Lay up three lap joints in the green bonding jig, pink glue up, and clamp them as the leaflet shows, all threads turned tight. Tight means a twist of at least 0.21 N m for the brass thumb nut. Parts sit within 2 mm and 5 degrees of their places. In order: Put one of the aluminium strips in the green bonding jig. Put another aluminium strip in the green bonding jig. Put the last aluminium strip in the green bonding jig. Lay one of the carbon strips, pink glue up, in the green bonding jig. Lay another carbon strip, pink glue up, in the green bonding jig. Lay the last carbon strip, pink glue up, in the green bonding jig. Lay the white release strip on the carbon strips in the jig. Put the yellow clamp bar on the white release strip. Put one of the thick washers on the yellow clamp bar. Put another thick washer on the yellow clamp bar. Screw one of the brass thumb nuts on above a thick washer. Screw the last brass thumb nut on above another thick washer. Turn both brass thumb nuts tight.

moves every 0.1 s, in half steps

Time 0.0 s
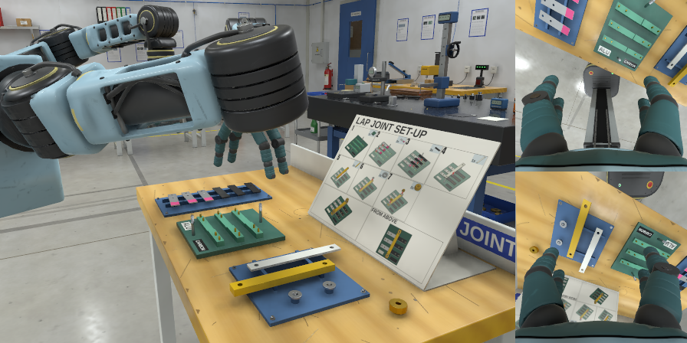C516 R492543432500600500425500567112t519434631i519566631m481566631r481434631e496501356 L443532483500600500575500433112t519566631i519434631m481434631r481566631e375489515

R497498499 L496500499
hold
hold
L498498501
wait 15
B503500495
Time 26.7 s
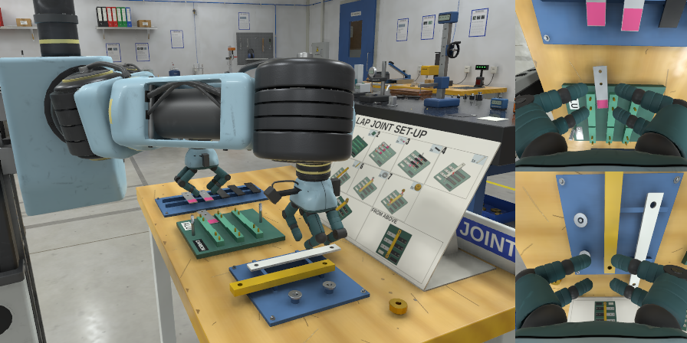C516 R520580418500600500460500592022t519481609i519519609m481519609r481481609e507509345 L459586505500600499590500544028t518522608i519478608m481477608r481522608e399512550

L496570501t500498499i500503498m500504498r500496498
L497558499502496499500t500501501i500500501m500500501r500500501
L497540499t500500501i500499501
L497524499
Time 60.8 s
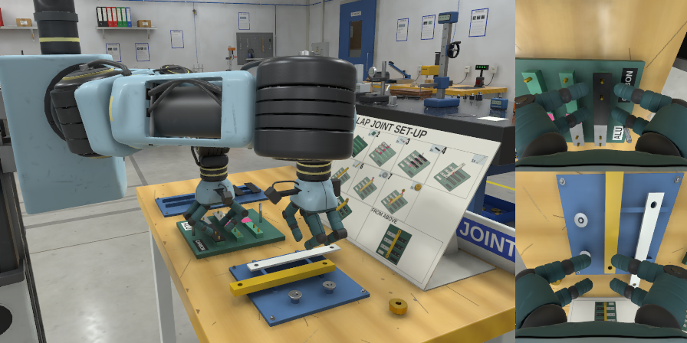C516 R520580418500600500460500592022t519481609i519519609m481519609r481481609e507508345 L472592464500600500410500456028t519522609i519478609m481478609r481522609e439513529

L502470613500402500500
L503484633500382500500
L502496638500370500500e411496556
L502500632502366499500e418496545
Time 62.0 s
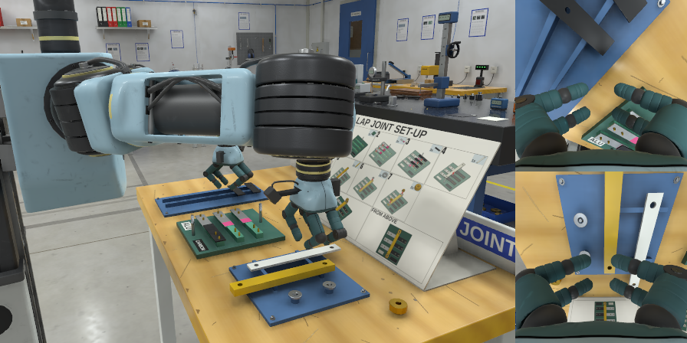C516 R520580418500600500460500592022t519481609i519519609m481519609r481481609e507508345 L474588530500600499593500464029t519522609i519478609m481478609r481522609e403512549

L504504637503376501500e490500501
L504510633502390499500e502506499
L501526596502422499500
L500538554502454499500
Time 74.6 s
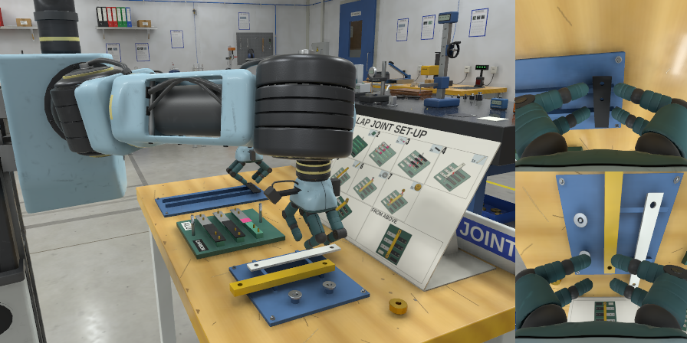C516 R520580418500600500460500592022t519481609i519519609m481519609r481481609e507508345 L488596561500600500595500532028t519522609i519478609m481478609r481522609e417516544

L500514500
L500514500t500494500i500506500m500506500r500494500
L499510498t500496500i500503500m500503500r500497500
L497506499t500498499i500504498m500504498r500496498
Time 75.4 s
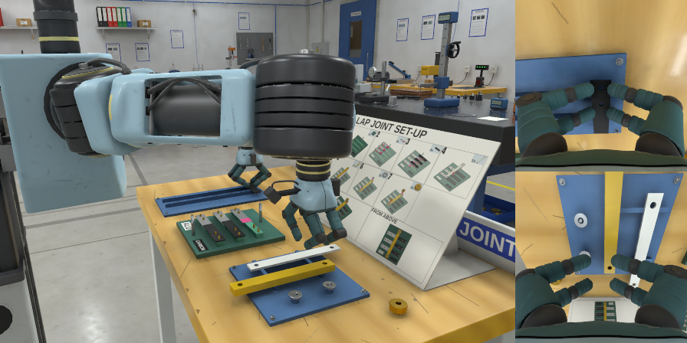C516 R520580418500600500460500592022t519481609i519519609m481519609r481481609e507508345 L489598561500600500594500533014t519515609i519484609m481485609r481515609e418518544

Lt500498498i500504497m500503497r500497497
Lt500497497i500505496m500505496r500495496
hold
L497502499i500506497m500506497r500494497
hold
L497500499
L497486499
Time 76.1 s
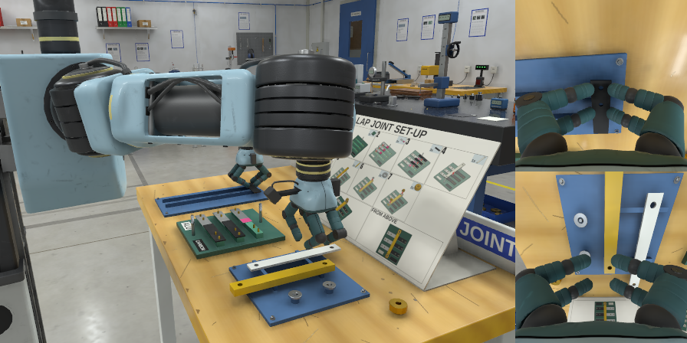C516 R520580418500600500460500592022t519481609i519519609m481519609r481481609e507508345 L489598561500600500594500533014t519515608i519484608m481485608r481515608e418518544

L498466494500504500500
L499432477499522498500
L501412451499548498500
L502424413500584500500
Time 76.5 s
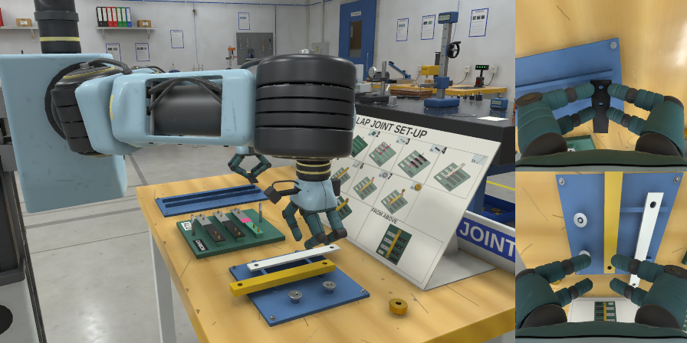C516 R520580418500600500460500592022t519481609i519519609m481519609r481481609e507508345 L489587556501600500599499516014t519515608i519485609m481485609r481515608e415514545

L506452379500612500500
L507478363499630503500e515484493
L506492362498636501500e524488490
L506498368498638501500
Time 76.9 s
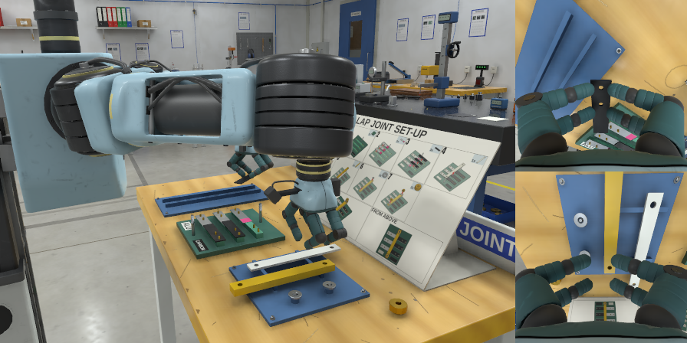C516 R520580418500600500460500592022t519481609i519519609m481519609r481481609e507508345 L490583533501600500582500443014t519515608i519485609m481485609r481515608e416510545

L506500372500638500500
L504498375500638500500
L504498375498636501500
L504500375498636501500
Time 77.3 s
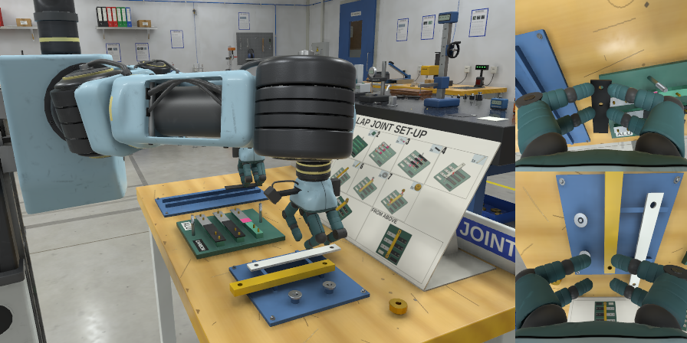C516 R520580418500600500460500592022t519481609i519519609m481519609r481481609e507508345 L491583511500600501511500401014t519515608i519485609m481485609r481515608e422510542

L506500372497636499500e558496465
L506498368497636499500e563500459
L507500363497634499500e570502449
L506512362500626500500
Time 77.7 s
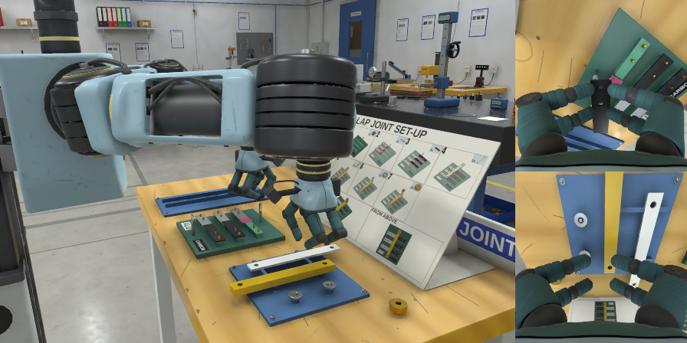C516 R520580418500600500460500592022t519481609i519519609m481519609r481481609e507508345 L493583487501600500434500425014t519515608i519485609m481485609r481515608e433510535

L506526372499612498500
L503542409499576498500
L499550452497542499500
L497542484
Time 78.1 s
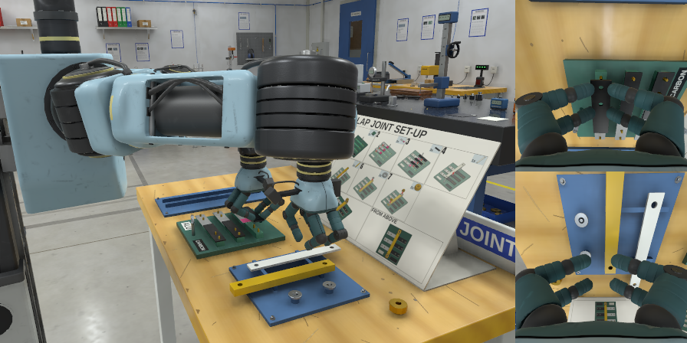C516 R520580418500600500460500592022t519481609i519519609m481519609r481481609e507508345 L493590472501600500408500461014t519515608i519485609m481485609r481515608e442513526

L497526499
L497512503
hold
L498502501
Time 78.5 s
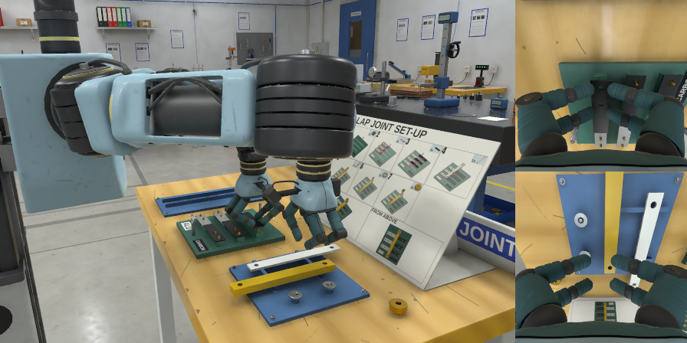C516 R520580418500600500460500592022t519481609i519519609m481519609r481481609e507508345 L493593472501600499408500461014t519515608i519485609m481485609r481515608e443515526

hold
hold
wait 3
Lt500497499i500506495m500507495
L497500503
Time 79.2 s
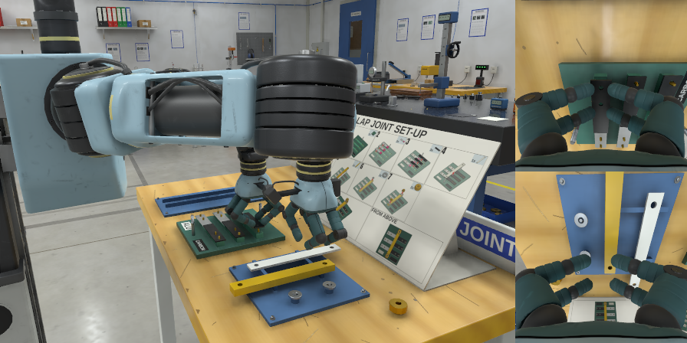C516 R520580418500600500460500592022t519481609i519519609m481519609r481481609e507508345 L493593472501600499408500461014t519515608i519485609m481485609r481515609e443515526

hold
hold
hold
L498500501503498501500i500505497m500505497
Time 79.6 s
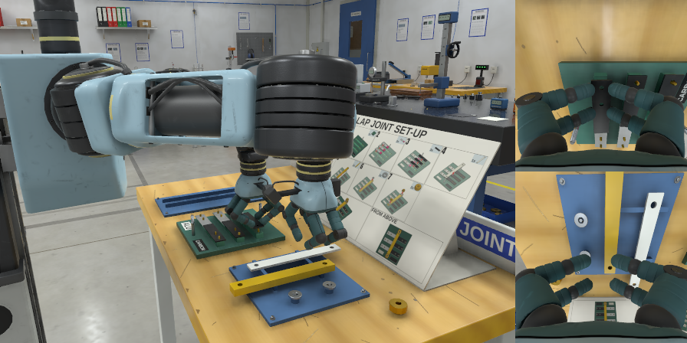C516 R520580418500600500460500592022t519481609i519519609m481519609r481481609e507508345 L493593472501600499408500461014t519515609i519485608m481485608r481516609e442515526

L498504501
L498504501503498501500
L498506501
L498506501
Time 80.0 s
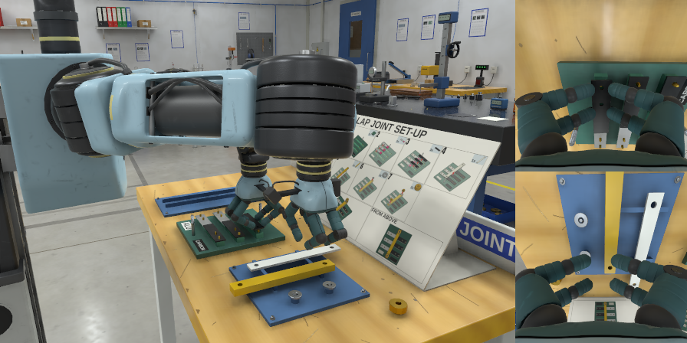C516 R520580418500600500460500592022t519481609i519519609m481519609r481481609e507508345 L493594472500600500408500460014t519515609i519485608m481485608r481515609e443516525

L498508501
L498508501
L498510501i500505498r500493495
L498508501
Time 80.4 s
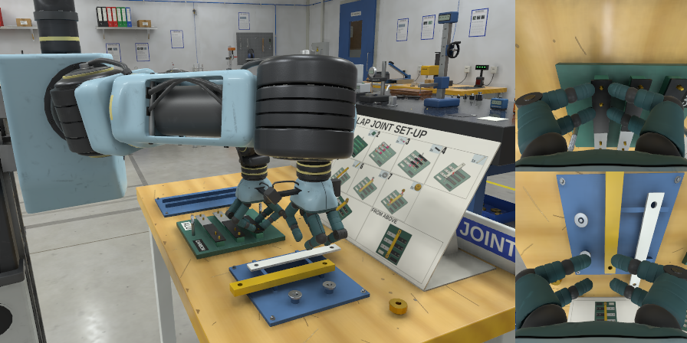C516 R520580418500600500460500592022t519481609i519519609m481519609r481481609e507508345 L494596472500600500408500460014t519515609i519485608m481485608r481515609e443517525

hold
L496502501
hold
hold
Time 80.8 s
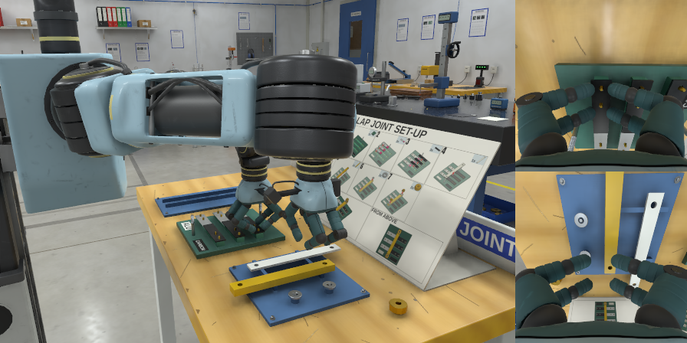C516 R520580418500600500460500592022t519481609i519519609m481519609r481481609e507508345 L494596472500600500408500460014t519515609i519485608m481485608r481515609e443517525

R498486501 Li500504498m500504498r500495497
R495474506 L496498501t500499499i500501499m500501499r500498499
R484466530 L496486501t500501500i500499500m500499500r500501500
R471470560 L496468501500498500500t500502500i500498500m500498500r500502500
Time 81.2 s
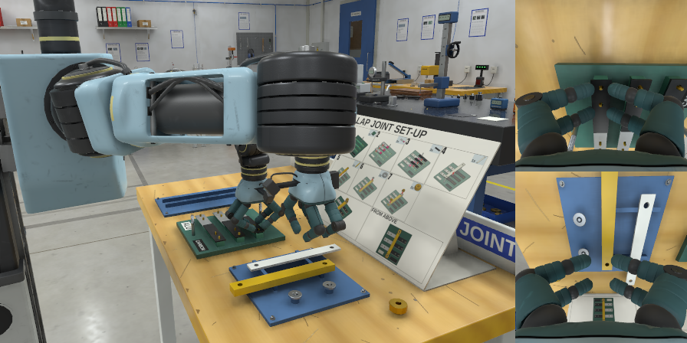C516 R519576421500600500461500592022t519481609i519519609m481519609r481481609e507507346 L493595472500600500408500460015t519515609i519484608m481484608r481515609e443517525

R459496589 L497436505500486500500
R454530599 L495412516500468500500
R462568579e528522588 L487410544500434500500t500501500r500501500
R475592548e517530566 L477424574500402500500
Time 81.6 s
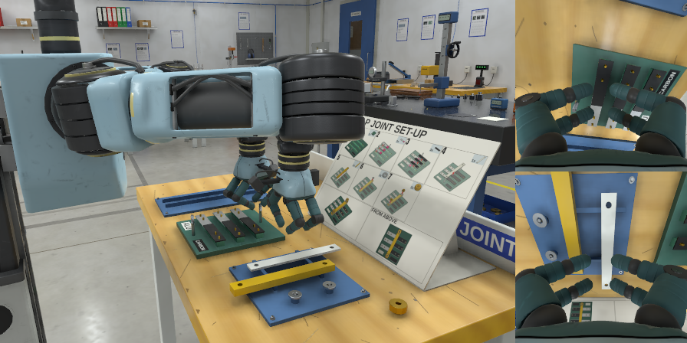C516 R512582436500600499460501592022t519481609i519519609m481519609r481481609e513508361 L492581477500600500422500438018t519517609i519483609m481483609r481517609e440510528

R487588519 L471452595500382500500e436468556
R493570504 L469478600501374502500
R497542499 L470492598501374502500
R497522499 L471498593501374502500
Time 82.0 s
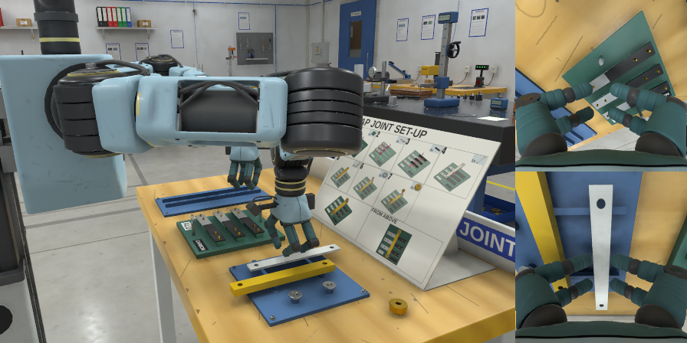C516 R512594437500600500460500592022t519481609i519519609m481519609r481481609e514512366 L488577492500600500477500403019t519518609i519483609m481483609r481517609e429506538

R500508500 L473500593502374499500
L472500591502374499500
R497500499 L473500586502374499500
R497500499 L474498584500374500500e450496520
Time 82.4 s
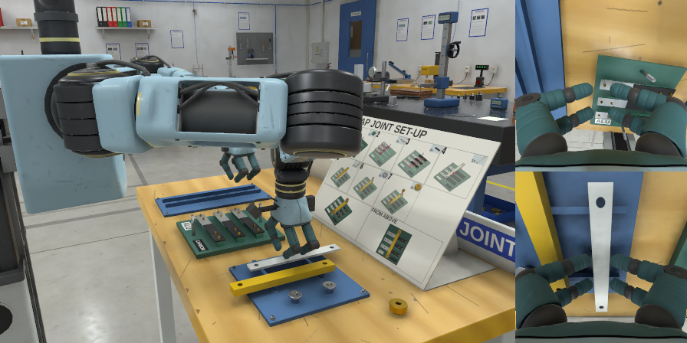C516 R512595438500600500460500592022t519481609i519519609m481519609r481481609e514513366 L484577508500600500552500414019t519518609i519483609m481483609r481517609e417507544

L474498584501374502500
L475498586503374501500
L475498586503374501500
L473500586502374499500
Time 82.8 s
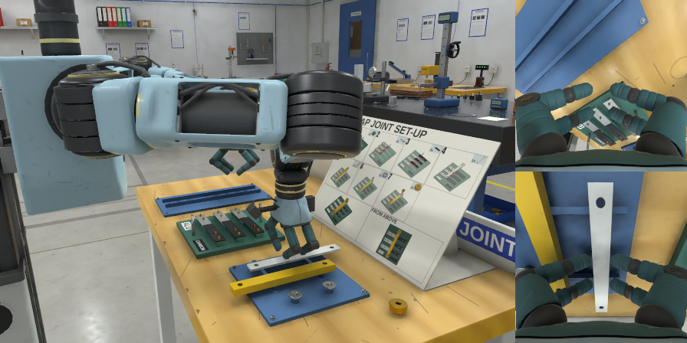C516 R512595438500600500460500592022t519481609i519519609m481519609r481481609e514513366 L479577526500600500599500485019t519518609i519483609m481483609r481517609e408507548

L472500589502374499500
L471500593502376499500
L470498598501376502500e462496506
L469498602501376502500
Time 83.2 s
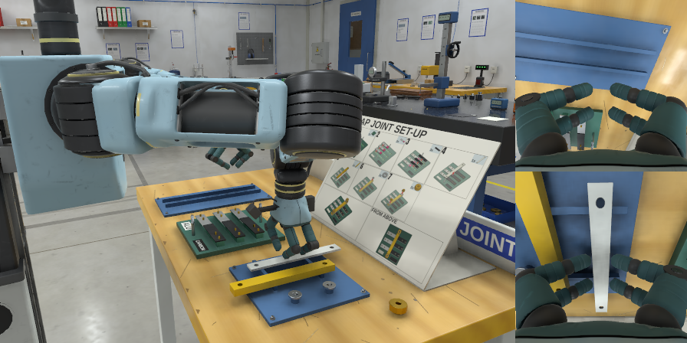C516 R512595438500600500460500592022t519481609i519519609m481519609r481481609e514513366 L474577543500600499581500558019t519518609i519483609m481483609r481517609e400508549

L470498604503384501500
L471502600503398501500
L477510572502428499500
L486518542502456499500
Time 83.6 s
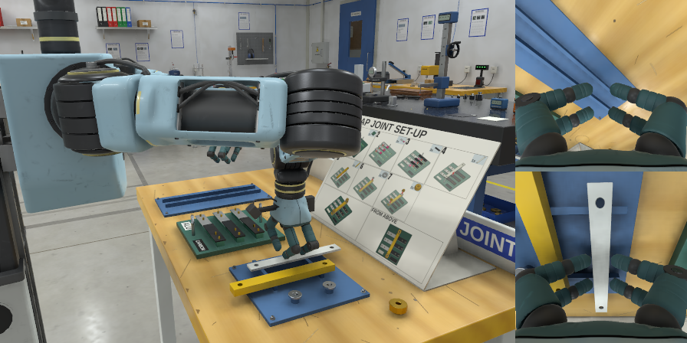C516 R512595438500600500460500592022t519481609i519519609m481519609r481481609e514513366 L470578558500600500539501592019t519518609i519483609m481483609r481517609e395508550

L495516516
hold
L499502498
L499500496500500500500
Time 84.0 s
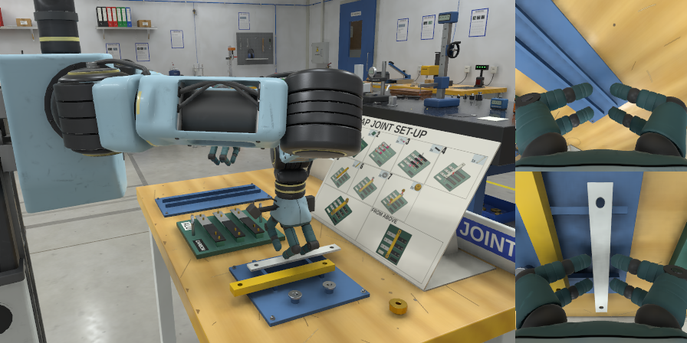C516 R512595438500600500460500592022t519481609i519519609m481519609r481481609e514513366 L469580560500600500532500595019t519518609i519483609m481483609r481517609e395509550

hold
hold
R499504498
R499510498
R499514496
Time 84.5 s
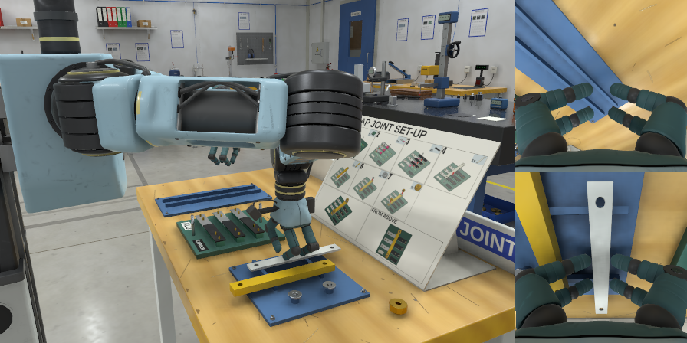C516 R512596438500600500460500592022t519481609i519519609m481519609r481481609e514513366 L469580560500600500531500595019t519518609i519483609m481483609r481517609e395509550

R499516498t500505500i500495500m500495500r500505500
R499512498
R499508498t500505500i500495500m500495500r500505500
Rt500505500i500495500m500495500r500505500
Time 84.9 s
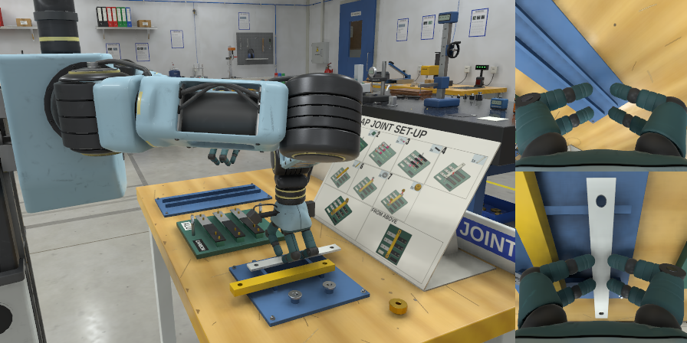C516 R512598438500600500460500592013t519486609i519515609m481515609r481485609e514514367 L469580560500600500531500595019t519518609i519483609m481483609r481517609e395509550

Rt500501499i500499499m500499499r500501499
Rt500502498i500496497m500496497r500503497
R499506498t500504496i500493495m500494495r500506495
hold
hold
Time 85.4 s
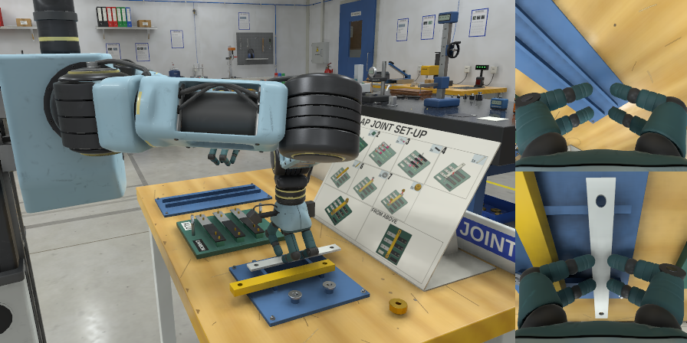C516 R512598438500600500460500592013t519486609i519515609m481515609r481486609e514514367 L469580560500600500531500595019t519518609i519483609m481483609r481517609e395509550

R499490498
R497472499 L499498498
R492438507
R479414519
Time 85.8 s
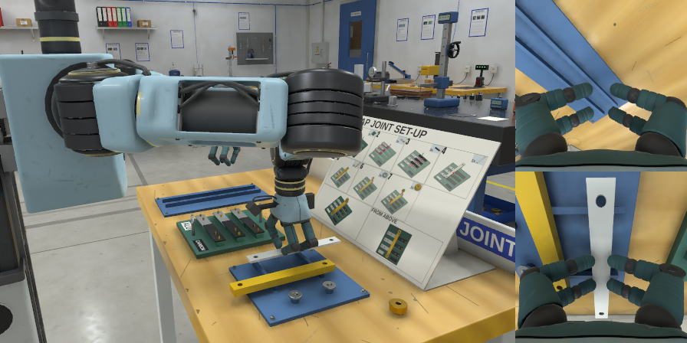C516 R511593438500600500460500592013t519486609i519515609m481515609r481486609e514512366 L470580560500600500531500595019t519518609i519483609m481483609r481517609e395509550

R452418549
R426440578e506474580
R407468599
R402484607
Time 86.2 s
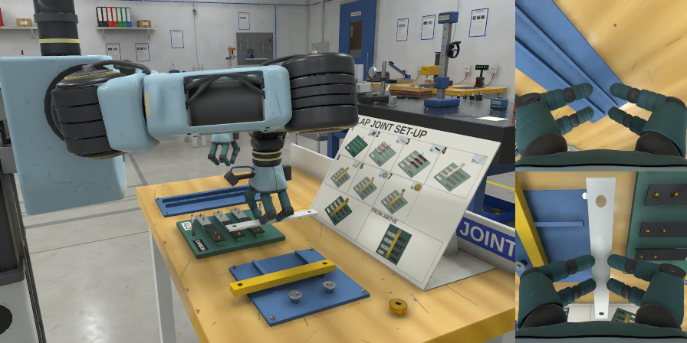C516 R501582450501600500460501592013t519486609i519515609m481515609r481486609e515508377 L469580560500600500531500595019t519518609i519483609m481483609r481517609e395509550

R398494610
R398498608e471508635
R399500604503498501500e462508625
R407500597503498501500 Le502494499
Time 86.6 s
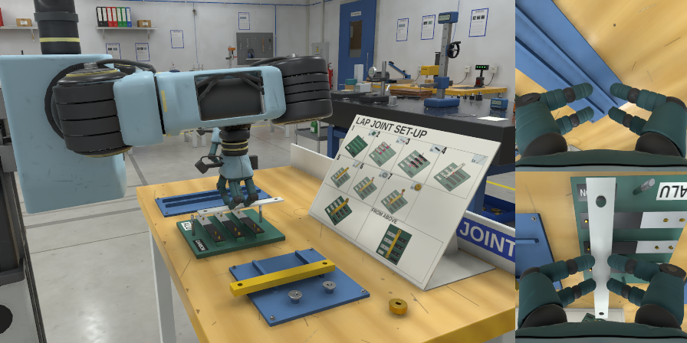C516 R483581469500600499460501592013t519486609i519515609m481515609r481486609e511509401 L469580560500600500531500595019t519518609i519483609m481483609r481517609e395509550

R431512572
R456520546
R479524519
R493518504
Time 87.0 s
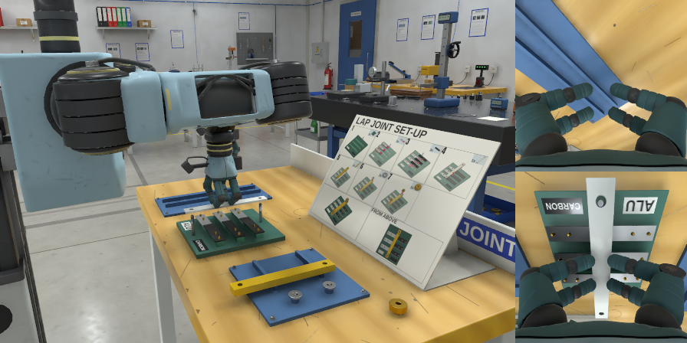C516 R474584480500600499460501592013t519486609i519515609m481515609r481486609e505511413 L469580560500600500531500595019t519518609i519483609m481483609r481517609e395509550

R499510498
R499506498
hold
hold
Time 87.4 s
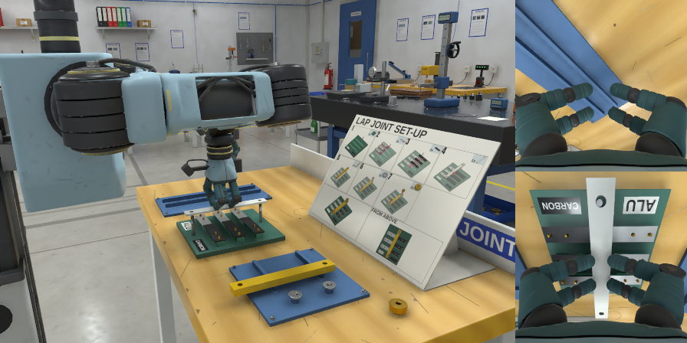C516 R474586480500600500460500592013t519486609i519515609m481515609r481486609e505512413 L469580560500600500531500595019t519518609i519483609m481483609r481517609e395509550

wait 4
R501500496
hold
hold
hold
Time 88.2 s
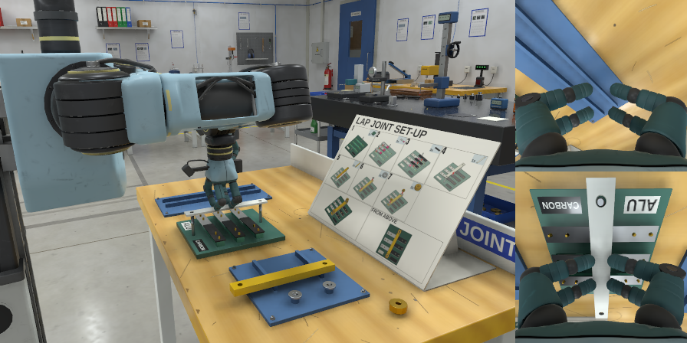C516 R474586480500600500460500592013t519486609i519515609m481515609r481486609e505512413 L469580560500600500531500595019t519518609i519483609m481483609r481517609e395509550

hold
R499500496
R499502496
R501504496
R501506497
R499508498
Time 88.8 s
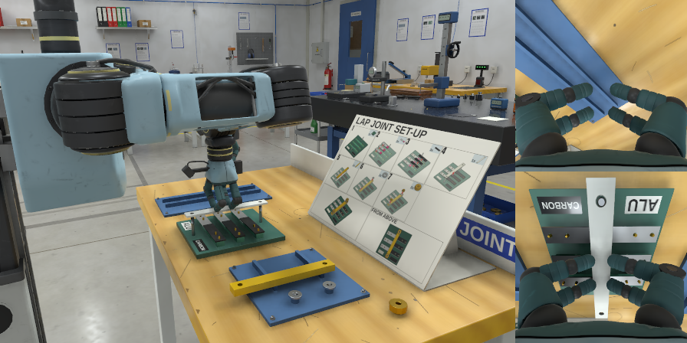C516 R474587480500600500460500592013t519486609i519515609m481515609r481486609e505512413 L469580560500600500531500595019t519518609i519483609m481483609r481517609e395509550

hold
R499504496
hold
hold
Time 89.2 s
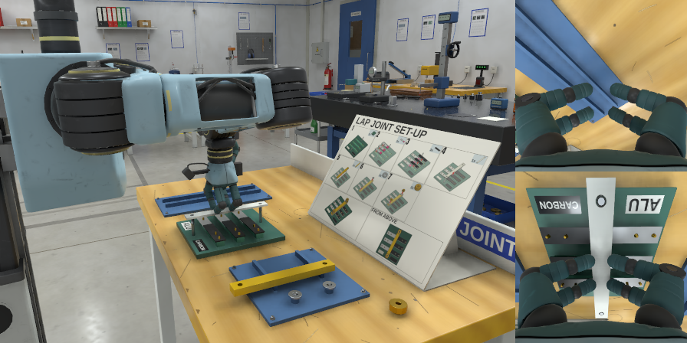C516 R474588480500600500460500592013t519486609i519515609m481515609r481486609e505513413 L469580560500600500531500595019t519518609i519483609m481483609r481517609e395509550

hold
R499504498
R499514498
R499524498
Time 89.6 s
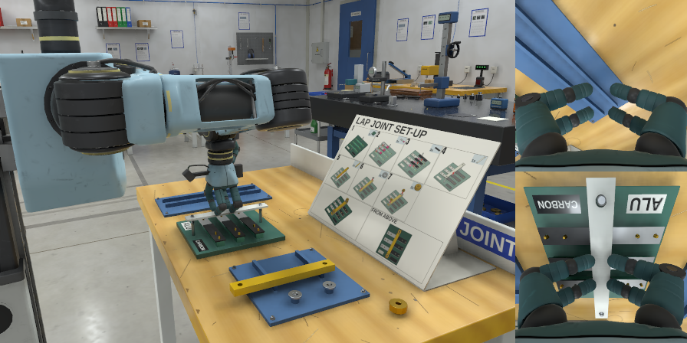C516 R474589480500600500460500592013t519486609i519515609m481515609r481486609e505513413 L469580560500600500531500595019t519518609i519483609m481483609r481517609e395509550

R497532499
R497530499
R499526496
R499516496
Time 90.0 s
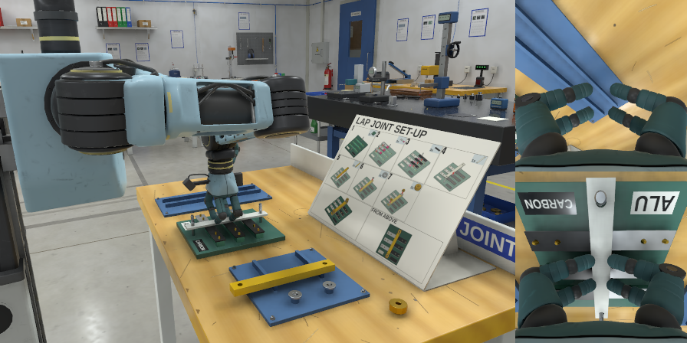C516 R474594480500600500460500592013t519486609i519515609m481515609r481486609e505516414 L469580560500600500531500595019t519518609i519483609m481483609r481517609e395509550

R499508496
R499502498
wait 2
Rt500502499i500497498m500497498r500503498
Rt500500501i500500501m500501500r500501500
Rt500498500i500502500m500502500r500498500
Rt500497500i500503500m500503500r500497500
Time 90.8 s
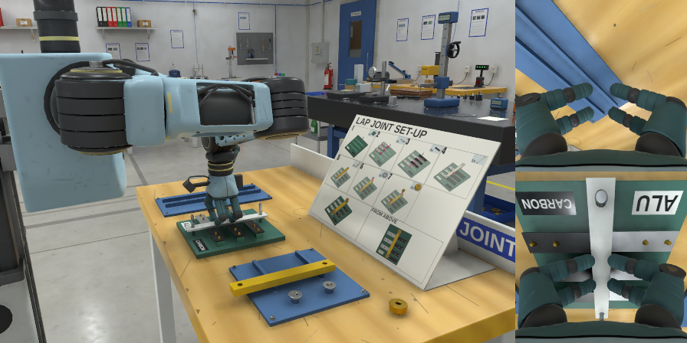C516 R474595480500600500460500592015t519485609i519516609m481516609r481485609e505517414 L469580560500600500531500595019t519518609i519483609m481483609r481517609e395509550

Rm500502500
hold
R499490496t500493500i500507500m500507500r500493500
R499476496
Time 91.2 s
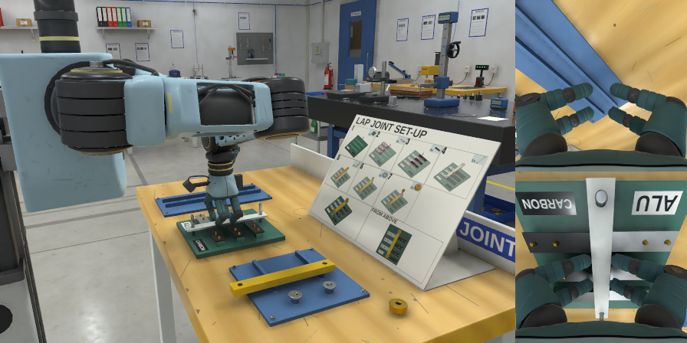C516 R474595480500600500460500592022t519481609i519519609m481519609r481482609e505517414 L469580560500600500531500595019t519518609i519483609m481483609r481517609e395509550

R511466475
R529468440
R548478401
R560488372e549478377
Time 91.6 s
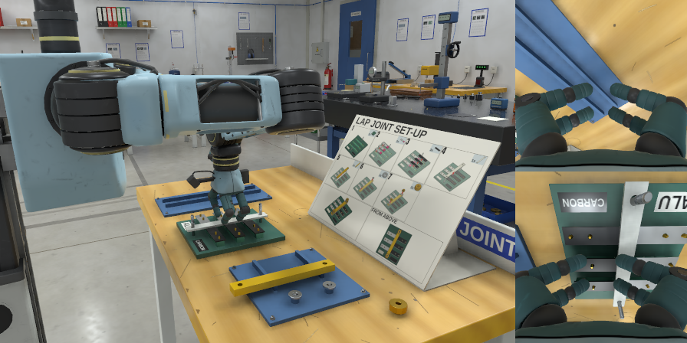C516 R478590472500600500460500592032t519476609i519524609m481524609r481477609e509513405 L469580561500600500531500595019t519518609i519483609m481483609r481517609e395509550

R568496357e541478357
R569498352e527482349
R569500352e512484341
R569500352e495488338
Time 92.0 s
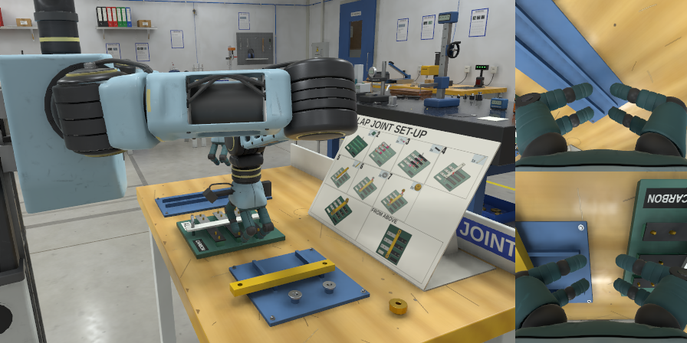C516 R492589443500600501460499591032t519476609i519524609m481524609r481476609e515510378 L469580560500600500531500595019t519518609i519483609m481483609r481517609e395509550

R569500354e478492337
R567500359e462498346
R555508382498502501500e458502373
R538524415
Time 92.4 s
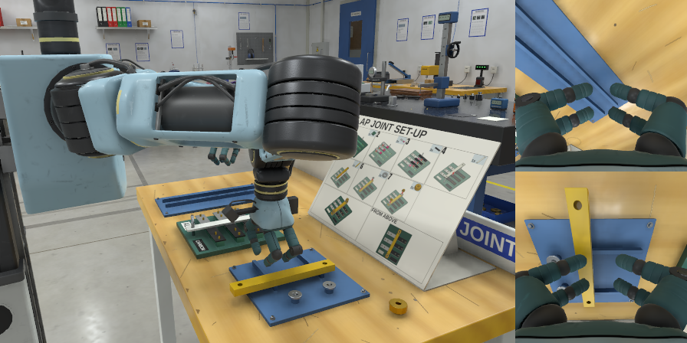C516 R501590422500600501460499592032t519476609i519524609m481524609r481476609e509509350 L469580560500600500531500595019t519518609i519483609m481483609r481517609e395509550

R520530452
R509524481
R502512493497500499500
R499504498
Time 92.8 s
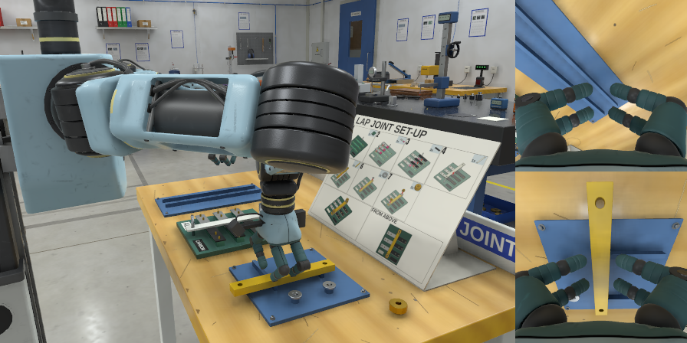C516 R504594417499600500460499592032t519476609i519524609m481524609r481476609e507511345 L469580560500600500531500595019t519518609i519483609m481483609r481517609e395509550

hold
hold
R499508498
R502516499499500498500
R502520499
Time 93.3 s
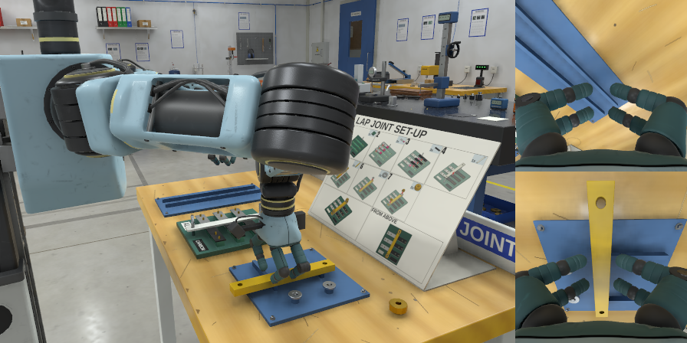C516 R504595416500600500460500592032t519476609i519524609m481524609r481476609e507511346 L469580560500600500531500595019t519518609i519483609m481483609r481517609e395509550

R499520498t500506500i500494500m500494500r500506500
R499516498i500495499m500495499r500504499
R499512498t500506496i500491495m500491495r500509495
R499506498t500505500i500495500m500495500r500505500
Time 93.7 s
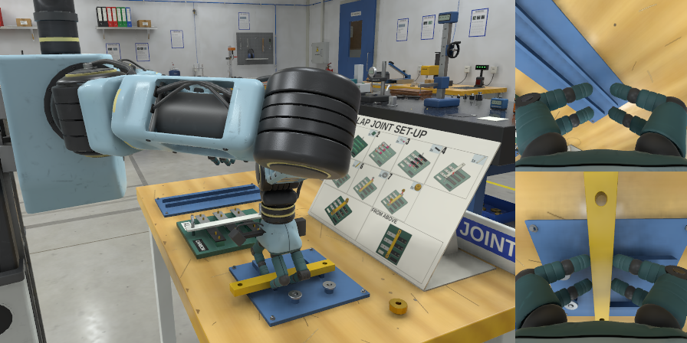C516 R505598416500600500460500592021t519482608i519519608m481519608r481481608e508512347 L469580560500600500531500595019t519518609i519483609m481483609r481517609e395509550

Rt500499501i500501501m500501501r500501501
Rt500504498i500494497m500494497r500506497
Rt500509493i500485490m500485490r500514490
Rt500513490i500480485m500481485r500518486
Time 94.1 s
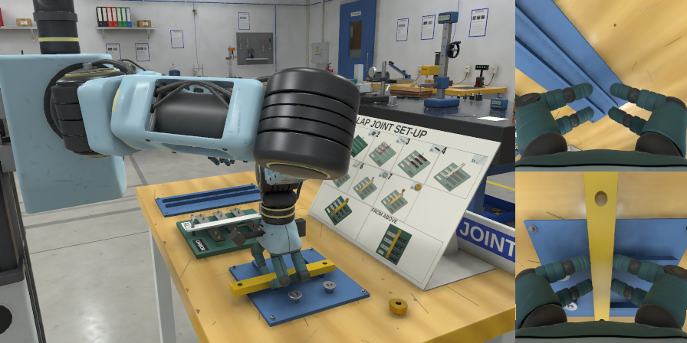C516 R505599416500600500460500592019t519483607i519518608m481518607r481483607e508512347 L469580560500600500531500595019t519518609i519483609m481483609r481517609e395509550

Ri500482486
Rt500511492m500483487
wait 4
R498500501
hold
hold
hold
R498488501
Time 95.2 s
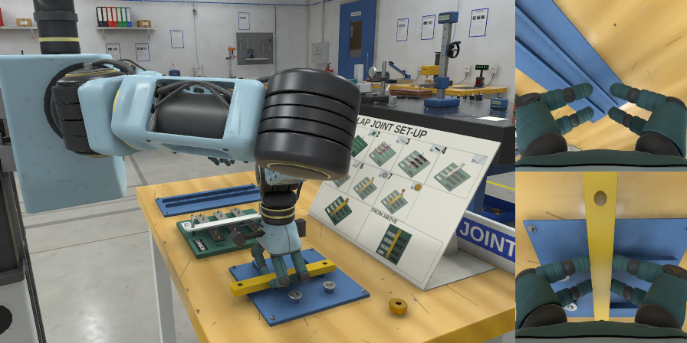C516 R505599417500600500460500592017t519483607i519517607m481517607r481483607e508512347 L469580560500600500531500595019t519518609i519483609m481483609r481517609e395509550

R496470501
R493436511
R487410525
R469414560e521464554
